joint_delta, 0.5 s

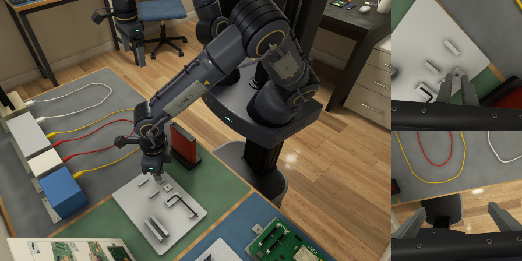R joints -3 9 10 103 -22 74 21, 394 -207 237, 0 0 -100, 0 -100 0, 110. L joints -13 46 -5 91 -22 49 -17, 512 135 46, 0 1 -100, -66 -75 0, 16. Torso joints 501. Base. Camera 671 565 699, -39 -57 -72, -82 57 -1

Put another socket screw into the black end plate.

L505522497504495473503500 B500500500
